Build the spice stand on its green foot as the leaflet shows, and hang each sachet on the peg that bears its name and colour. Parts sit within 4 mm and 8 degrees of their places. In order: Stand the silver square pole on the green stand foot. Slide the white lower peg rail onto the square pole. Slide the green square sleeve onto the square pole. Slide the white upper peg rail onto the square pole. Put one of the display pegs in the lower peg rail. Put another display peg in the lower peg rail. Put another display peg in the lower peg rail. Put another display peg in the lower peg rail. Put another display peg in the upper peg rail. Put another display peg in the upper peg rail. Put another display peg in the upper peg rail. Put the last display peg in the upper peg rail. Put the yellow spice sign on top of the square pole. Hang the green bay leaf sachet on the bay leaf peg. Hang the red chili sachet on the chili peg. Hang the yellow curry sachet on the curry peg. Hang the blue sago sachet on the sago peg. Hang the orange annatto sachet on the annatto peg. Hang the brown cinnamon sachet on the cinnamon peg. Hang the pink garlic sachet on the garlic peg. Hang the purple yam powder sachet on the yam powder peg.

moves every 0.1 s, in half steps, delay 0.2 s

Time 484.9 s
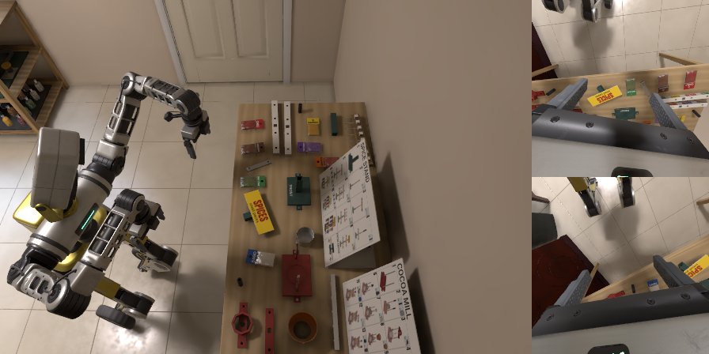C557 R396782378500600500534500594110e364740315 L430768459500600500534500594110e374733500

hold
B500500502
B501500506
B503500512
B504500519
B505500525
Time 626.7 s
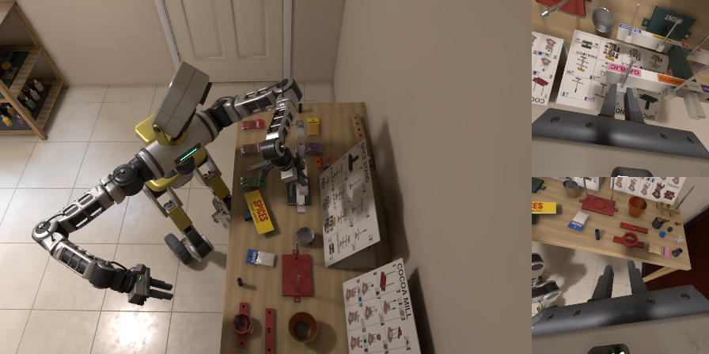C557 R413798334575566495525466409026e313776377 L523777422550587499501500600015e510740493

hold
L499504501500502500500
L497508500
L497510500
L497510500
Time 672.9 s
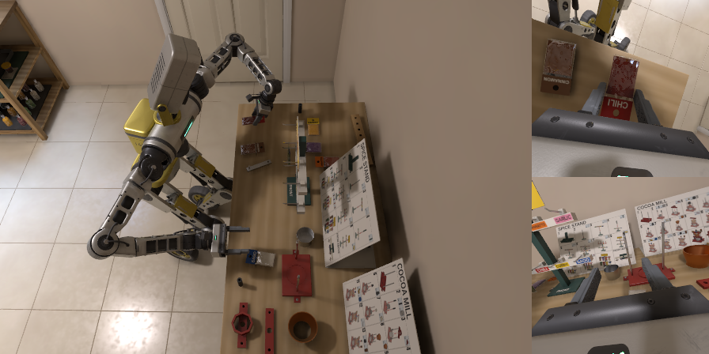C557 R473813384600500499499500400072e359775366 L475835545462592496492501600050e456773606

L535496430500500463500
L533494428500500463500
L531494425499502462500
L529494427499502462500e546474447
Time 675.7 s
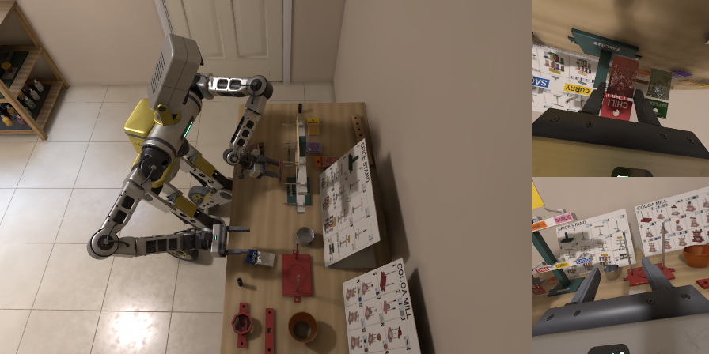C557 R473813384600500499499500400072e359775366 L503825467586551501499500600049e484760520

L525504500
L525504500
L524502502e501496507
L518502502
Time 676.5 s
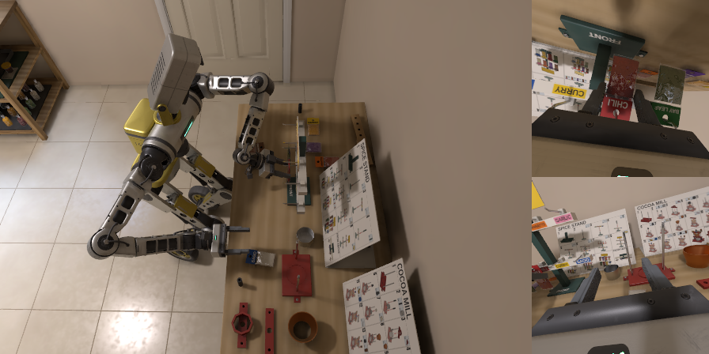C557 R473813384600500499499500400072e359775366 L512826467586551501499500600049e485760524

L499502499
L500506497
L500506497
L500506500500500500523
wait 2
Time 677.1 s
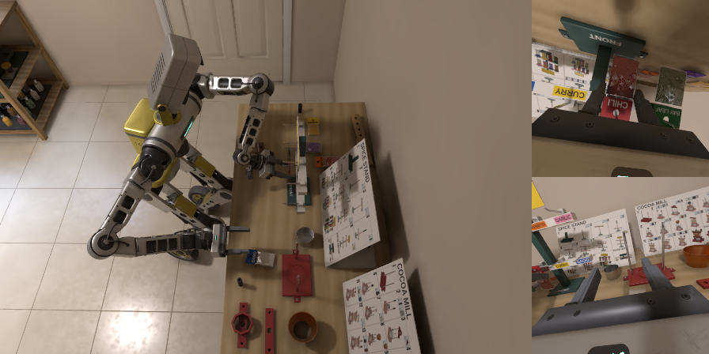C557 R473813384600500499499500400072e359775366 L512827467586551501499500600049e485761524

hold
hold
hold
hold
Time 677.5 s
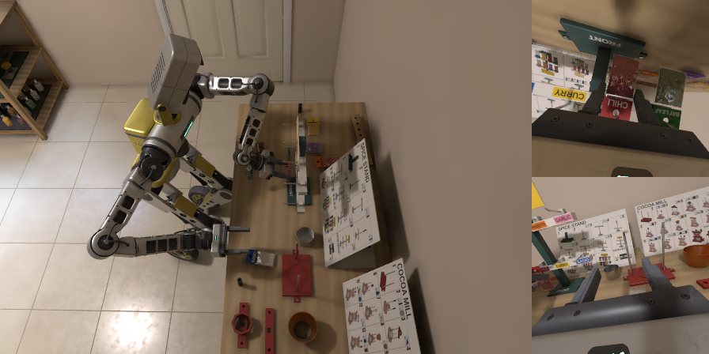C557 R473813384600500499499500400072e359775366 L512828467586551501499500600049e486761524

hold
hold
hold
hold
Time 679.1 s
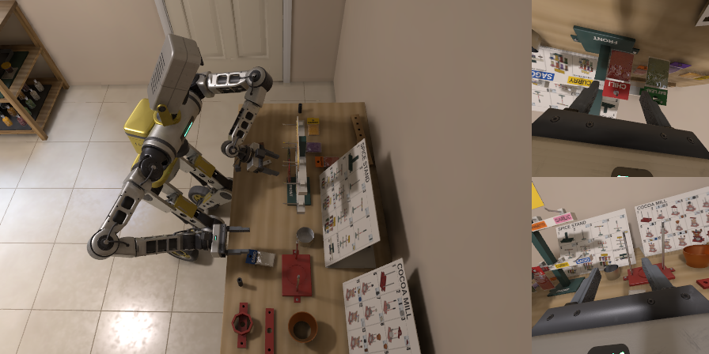C557 R473813384600500499499500400072e359775366 L499815471582557498507493599072e484751528

L518456555518522519500e492468606
L525466560518524519500e486480609
L528478563518526519500e483494612
L529488567517526517500e480508609
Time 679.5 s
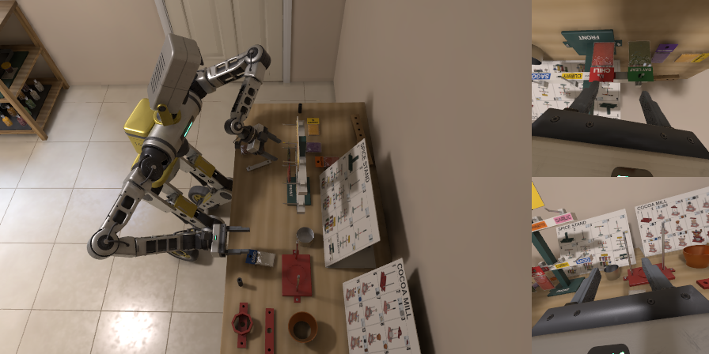C557 R473813384600500499499500400072e359775366 L501806481574567494524482595072e482744545

L532500570517526517500e475518603
L533508568515526516500e472524594
L532514567514528517500e471530585
L533516565514530517500
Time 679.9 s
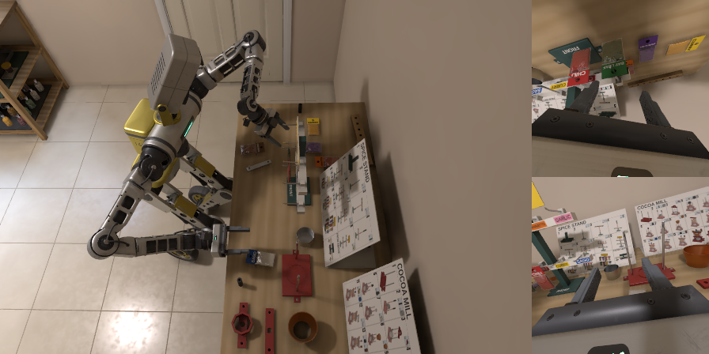C557 R473813384600500499499500400072e359776366 L508805497560579489548475584072e476747574

L535522564513530516500
L536526563513530516500
L536530560511530514500
L538532556511532514500
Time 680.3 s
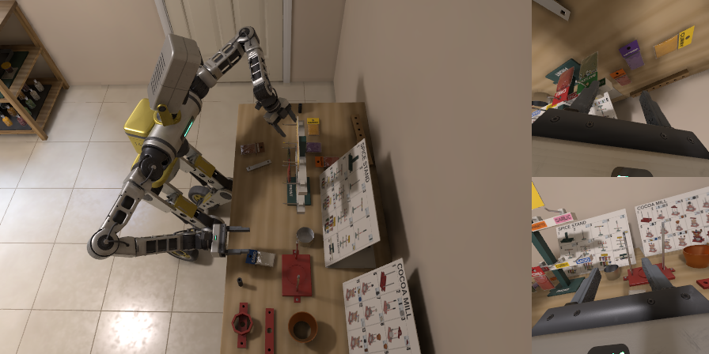C557 R473813384600500499499500400072e359775366 L516809512546587484569476568072e470755589

L540536553508532514500
L542538551508532514500e496516510
L542540549507532513500
L543542544506534511500
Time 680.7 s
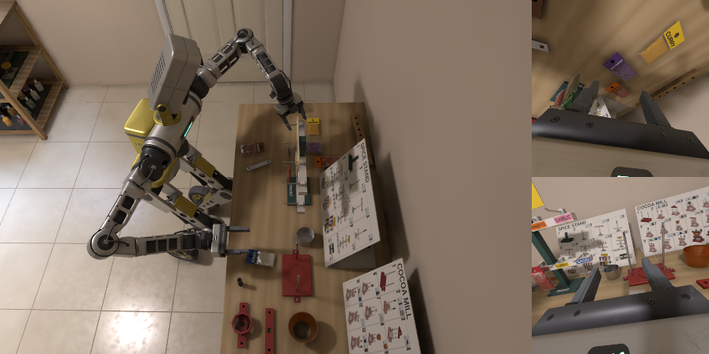C557 R473813384600500499499500400072e359775366 L525817524532593481585481548072e467761594

L543544542504534513500
L542544540503534514500
L542546540501534513500
L542550537501532513500
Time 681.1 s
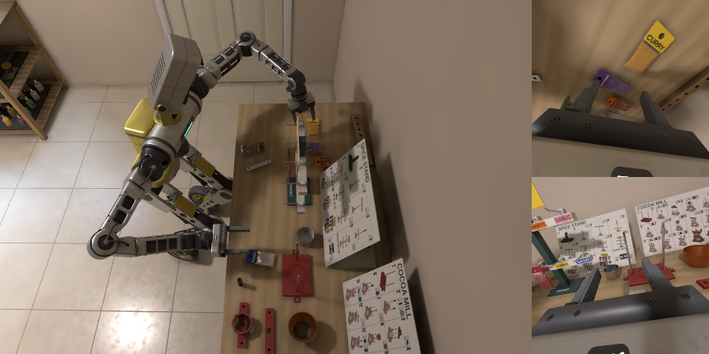C557 R473813384600500499499500400072e359775366 L534827533516596477596490525072e470765592

L536548532501530510500
L531544526500528508500
L521532516497520506500
L511522506500512503500
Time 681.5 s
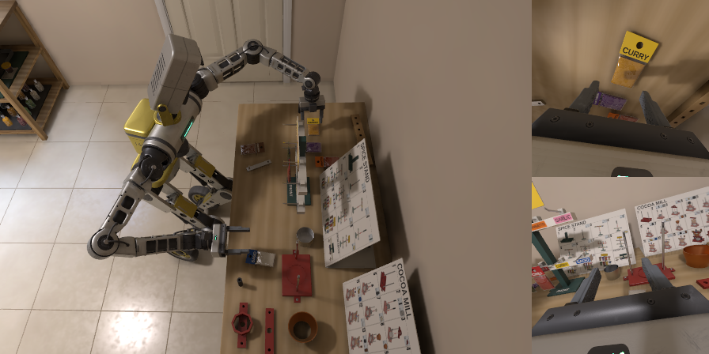C557 R473813384600500499499500400072e359775366 L542837540502597475600499502072e477771585

L504512501
hold
L500500500
hold
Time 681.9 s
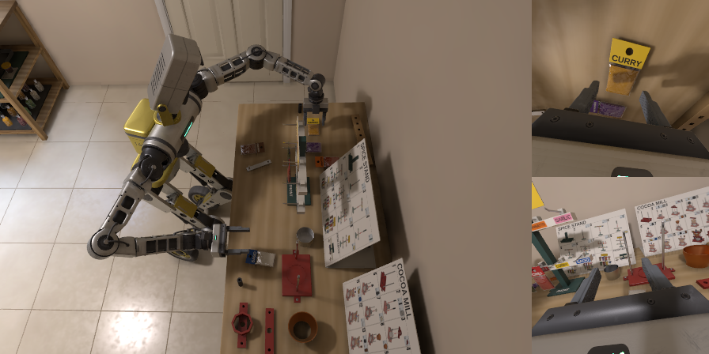C557 R473813384600500499499500400072e359775366 L544841541499597474600500496072e479773582

L500500500
L500508500
L500518500499500501497e503500494
L501528499
L501532499500500500497
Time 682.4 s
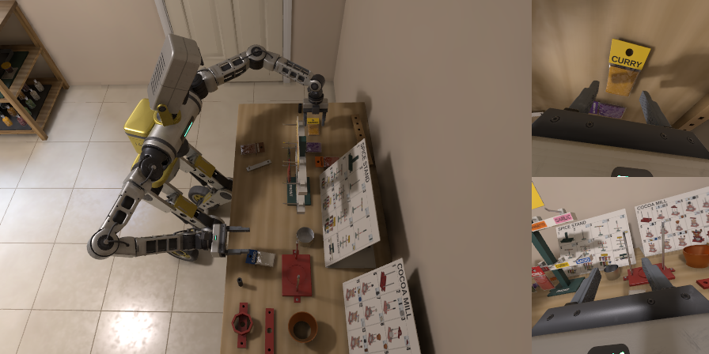C557 R473813384600500499499500400072e359775366 L544843541499597474600500496069e479773582

L499532501
L500524500500500500497
hold
L500502500500500500497
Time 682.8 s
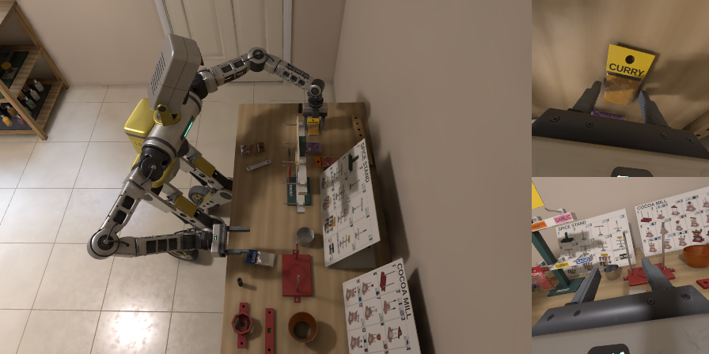C557 R473813384600500499499500400072e359775366 L544849541499597474600500496063e480776580

hold
L500500500500500500497
hold
L500500500500500500497
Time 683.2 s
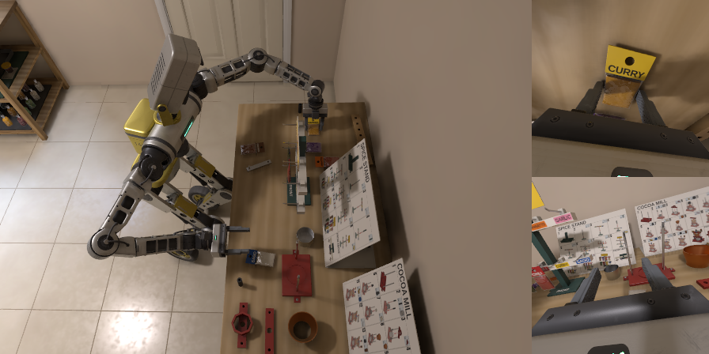C557 R473813384600500499499500400072e359775366 L544849541499597474600500496058e480776580

hold
hold
L500502500500500500497
hold
hold
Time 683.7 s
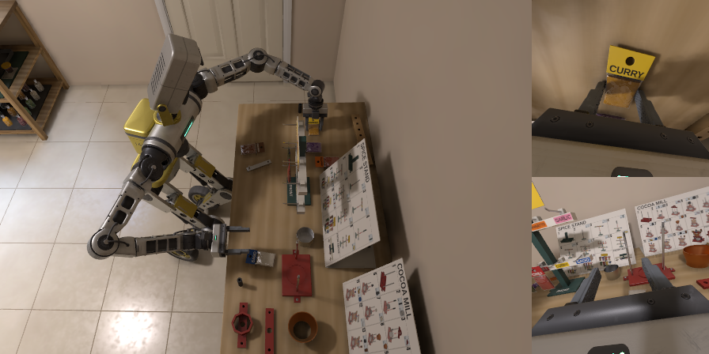C557 R473813384600500499499500400072e359775366 L544849541499597474600500496055e480776580

L500502500500500500497
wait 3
L500488500500500500497
L500472500500500500496
L499446499500502497508
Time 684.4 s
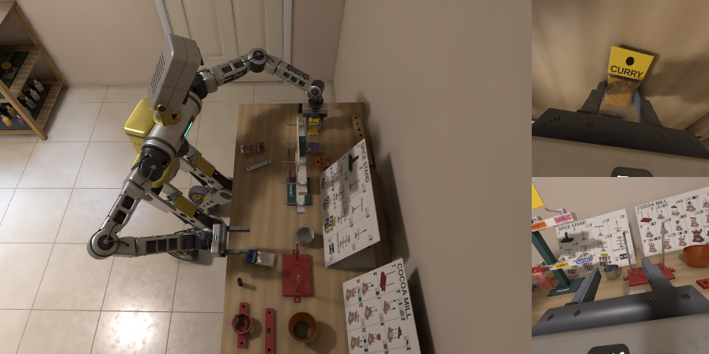C557 R473813384600500499499500400072e359775366 L544849541499597474600500496051e480775581

L493426496500506492508
L479418487502512484500e470458538
L462424478500518477500
L449440471500522475500
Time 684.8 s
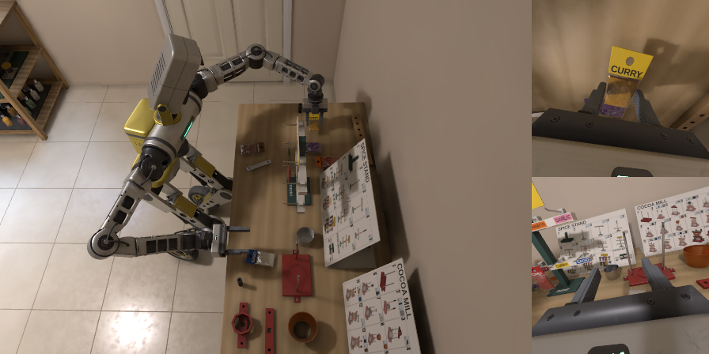C557 R473813384600500499499500400072e359775366 L543836540503597474600495493050e476769586

L444458468503522475500
L440472464505522473500
L435480462506524472500
L434486461507524473500
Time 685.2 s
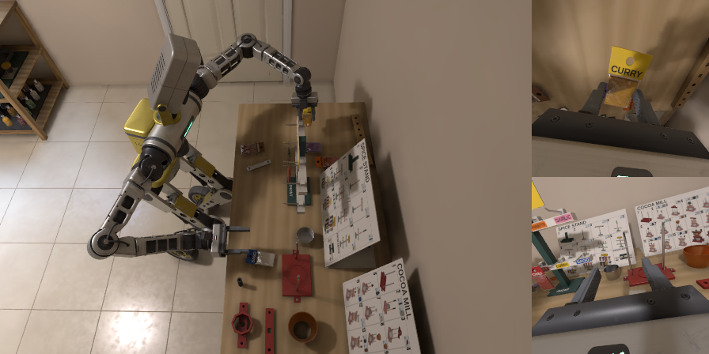C557 R473813384600500499499500400072e359775366 L533825535516595475595479479049e469766594

L435490460509522475500
L438492457509520475500e489494508
L438490454510520473500e499488499
L441488448510522473500e510486487
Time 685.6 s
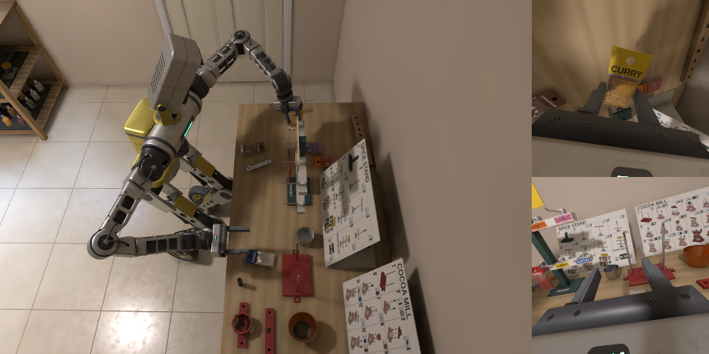C557 R473813384600500499499500400072e359775366 L517821525534591476582459460049e462766601

L447488446513522473500
L454486441514520475500
L458482437514518475500
L464480432516518473500
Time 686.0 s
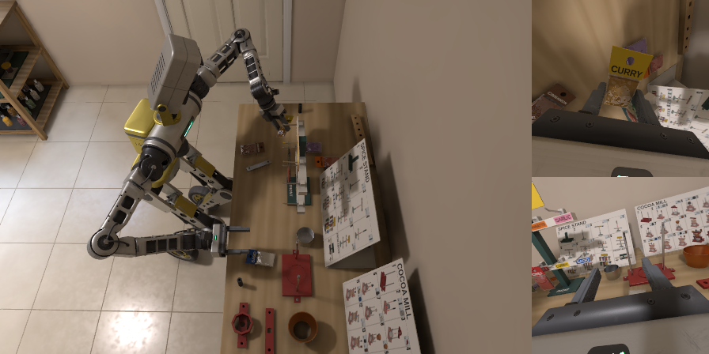C557 R473813384600500499499500400072e359775366 L505818514549585478564448443049e467761595

L471480428516518473500
L478480426517518475500e547452390
L484480426520516475500
L485484425520514475500
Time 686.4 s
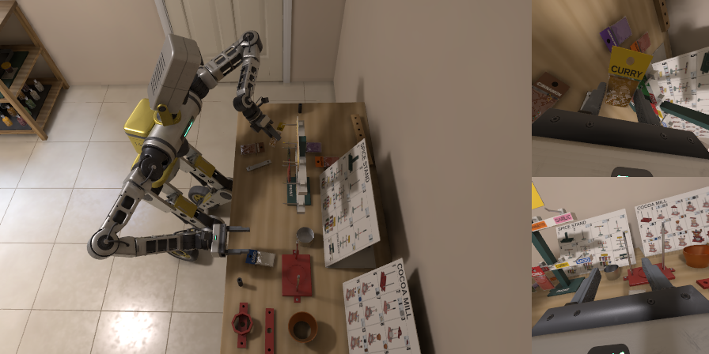C557 R473813384600500499499500400072e359775366 L497814498562576480544445429049e478752574

L487490423520514475500
L487496423520514475500
L485504422522514473500
L484512423523514475500
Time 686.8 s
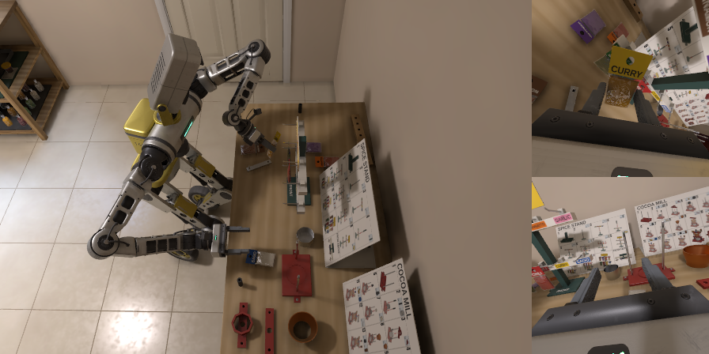C557 R473813384600500499499500400072e359775366 L494811482574565484526450417049e483746546

L484520426524512476500e477502377
L484528429524510476500
L484532432524510476500
L485538436524510476500
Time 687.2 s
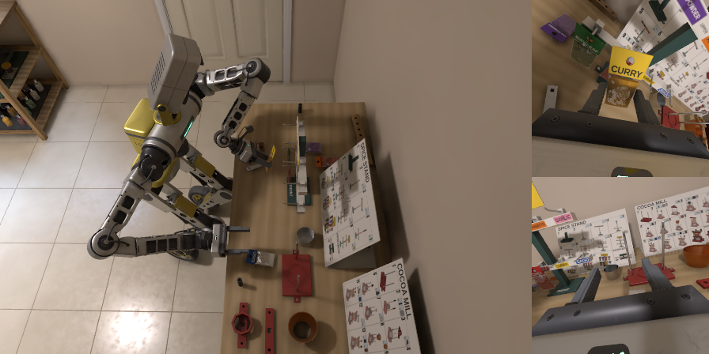C557 R473813384600500499499500400072e359775366 L491814465584553487509463407049e479747518

L487542438526508475500
L492544438526506478500
L499542442524506479500e470564437
L512536458520504483500e488566465
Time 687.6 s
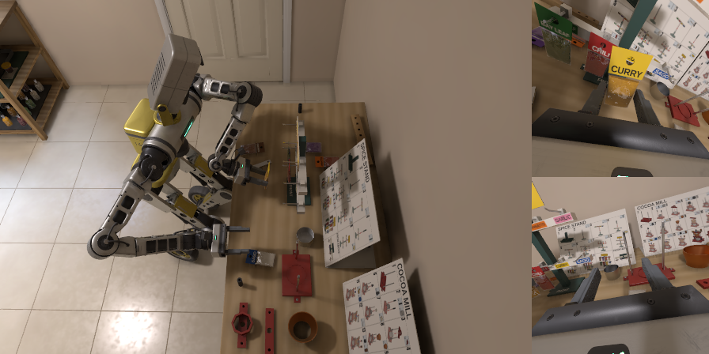C557 R473813384600500499499500400072e359775366 L488823450592538491498482402049e470756497

L527530473516502487500e504558490
L545516498511502492500e524544516
L555504519509502494500e539526540
L546498522506502497500e535520539
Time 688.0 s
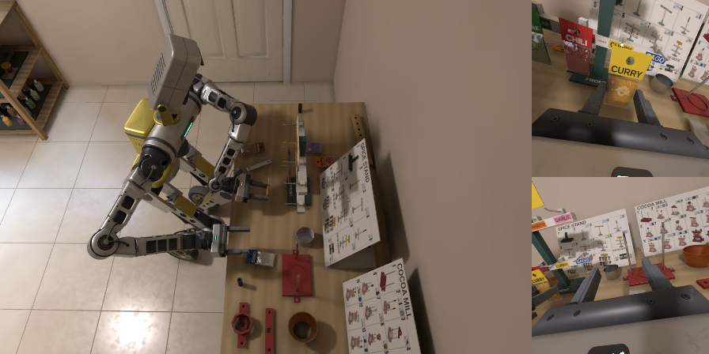C557 R473813384600500499499500400072e359775366 L492830442596528494494497400049e470769493

L531498514e521512524
L515498507
hold
hold
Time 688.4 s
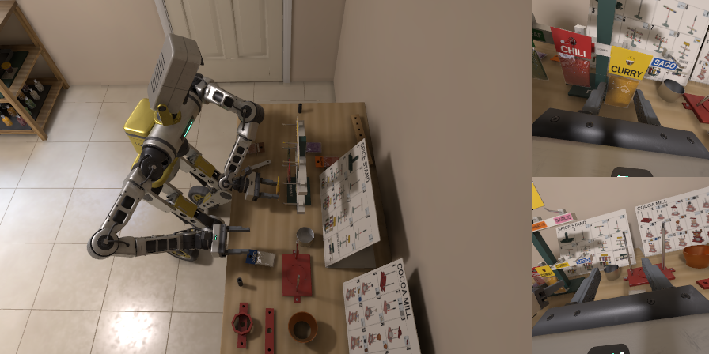C557 R473813384600500499499500400072e359775366 L501830446596526494494500400049e476771500

hold
L508500500500498497500
L517500500
L523500500
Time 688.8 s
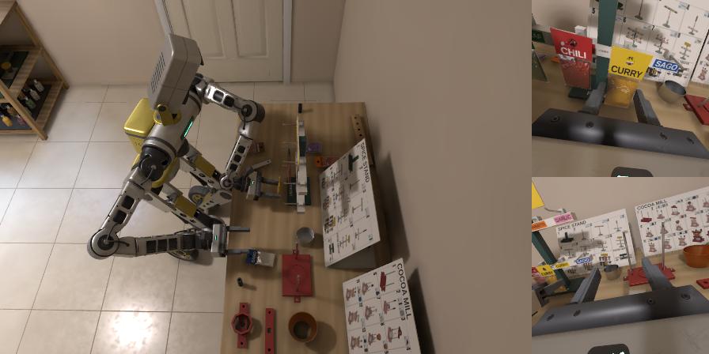C557 R473813384600500499499500400072e359775366 L502830446596526494494500400049e475772500

L525502500e510508513
L527504499e511516514
L525506497e510516513
L523502497e507508510
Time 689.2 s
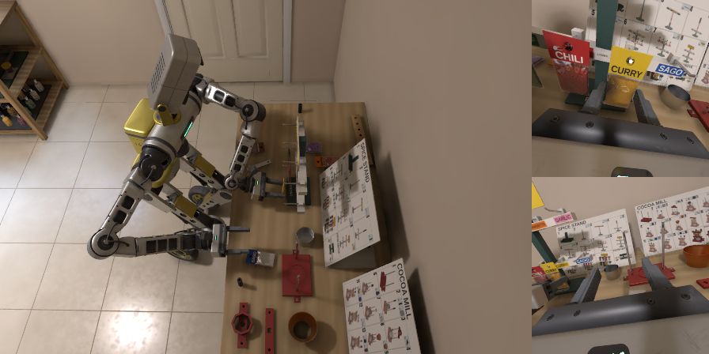C557 R473813384600500499499500400072e359775366 L507831446597525495494500400049e477772501

L518502499
hold
L503500500
hold
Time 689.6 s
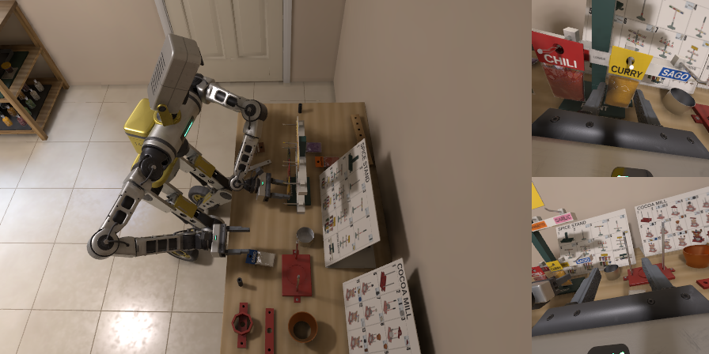C557 R473813384600500499499500400072e359775366 L511831445597525494494500400049e478775503

hold
L500502500
L500506500
L500508500
L500506500500500500523e506512509
hold
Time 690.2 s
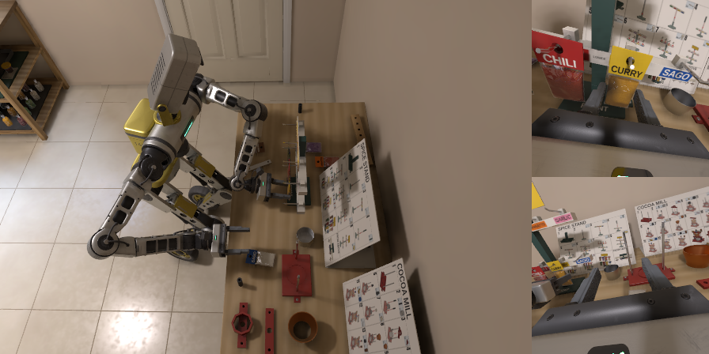C557 R473813384600500499499500400072e359775366 L511832445597525494494500400049e478775503

hold
hold
hold
hold
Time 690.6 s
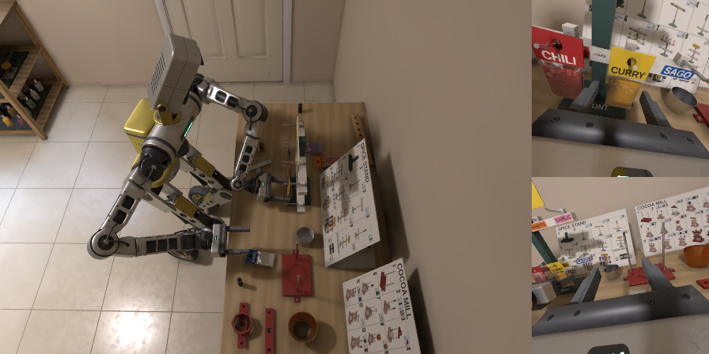C557 R473813384600500499499500400072e359775366 L511832445597525494494500400072e479777504

hold
R501502499504500501500 L487498501
R501504499511500503500 L472492503
R503506497523502506500 L456482504
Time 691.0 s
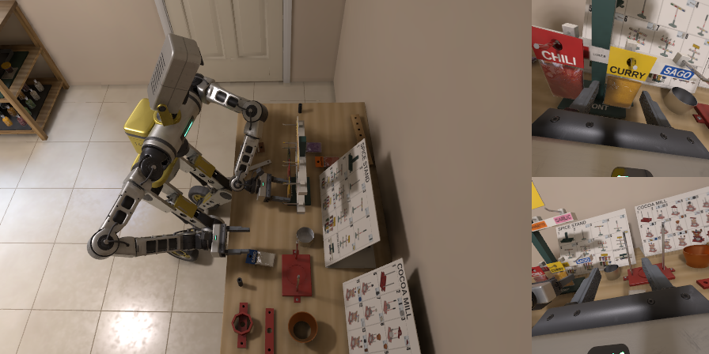C557 R473813384600500499499500400072e359775366 L511832446597525494494500400072e479777504

R503510497530502510500 L449472511499502501500
R504512499534502512500 L456448524499502507500
R504512499538504510500 L471426539501502513500
R503514497539506512500 L491410548501504516500e520418564
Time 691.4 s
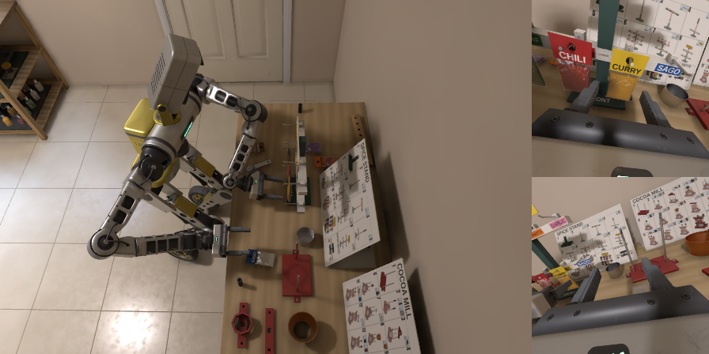C557 R473815384600506499497519402072e359775366 L501827447596527493493500400072e479772505

R503516497539506512500 L505404554500504517500e513398579
R503514497539508512500 L512404558498504518500e509406595
R501514496538508513500 L516408562500504520500
R503514497537510512500 L523424572501504518500
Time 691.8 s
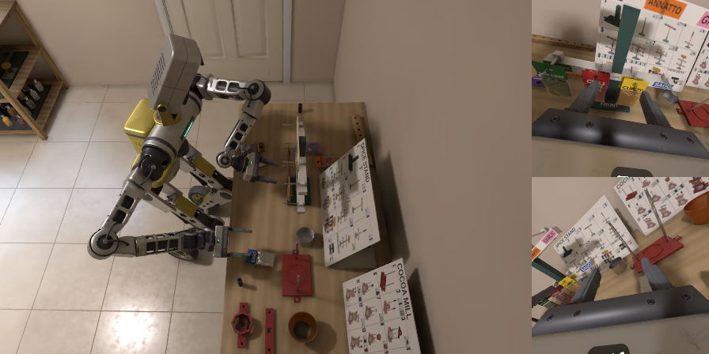C557 R474818383599516498491547412072e359775366 L500807458592538490490499401072e483752523

R501516496538512510500 L529442584500504517500
R501516499538510510500 L531474592500504517500
R501514496537512512500 L530508597500504517500
R501516496537514512500 L531538598500504517500e487546630
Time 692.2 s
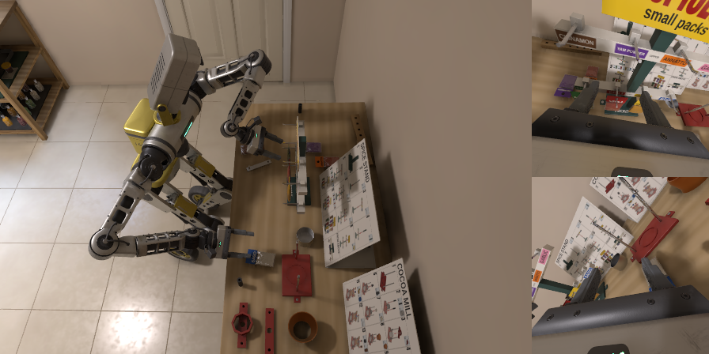C557 R475821383597525496479569431072e360775366 L505792475585550487487497401072e483746552

R501516499537514512500 L533556597501504518500
R501516499538514510500 L531560598501504518500
R500516497538516510500 L529558598500502517500
R500514497537516512500 L530556599500502517500
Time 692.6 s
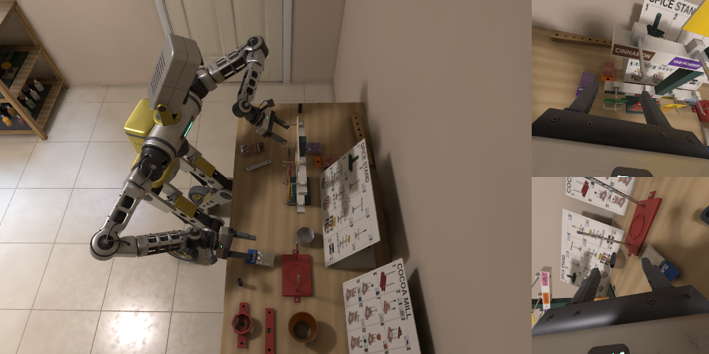C557 R475825382594535495467583456072e361776366 L512801497577562484483495402072e477757580

R501516499534518512500 L531554598501504518500
R503516497535518510500 L529548592501504518500
R501516496535520510500 L525540582500504514500
R501514496535520510500 L518528561500502511500
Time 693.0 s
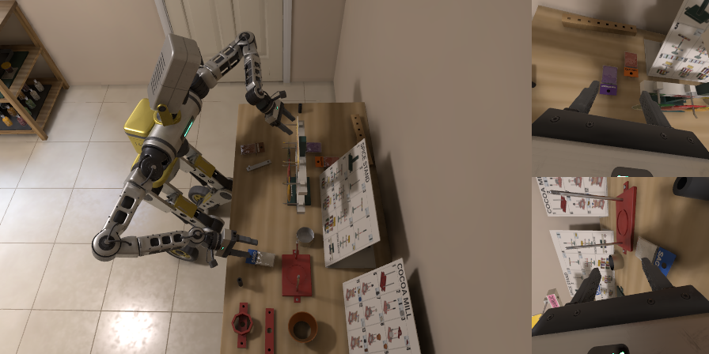C557 R476828382590544495456588485072e362777365 L518813519567572482481493402072e463768600

R504512499535520510500 L511518537
R504514499532522510500 L505508514500500503500
R504514499532524510500
R506512497532524510500 L500498500
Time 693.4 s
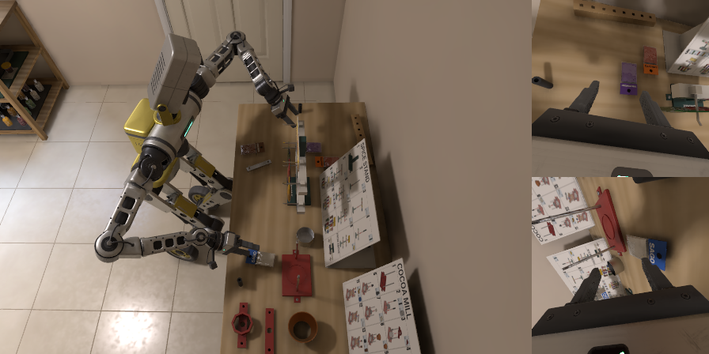C557 R476831381585553494449584517072e364779365 L522819530562576481481491402072e456771606

R506512497532524510500
R507510499532524510500
R509508497530526510500
R510508499530526510500
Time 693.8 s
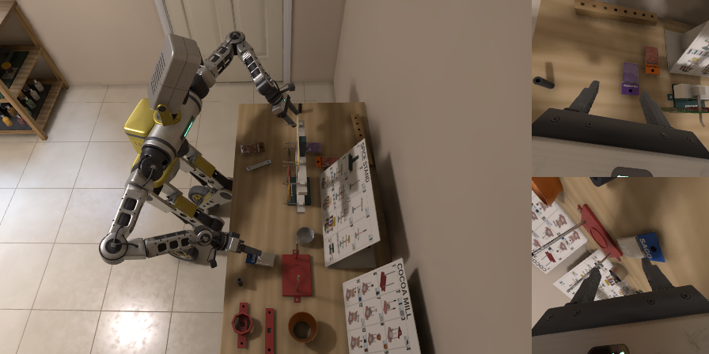C557 R477834381579561493448572546072e368782364 L522819530561576481481491402072e456771606

R508508500530526510500
R510504499528528509500e521506496
R510504499528530509500e525504497
R508504500527530510500
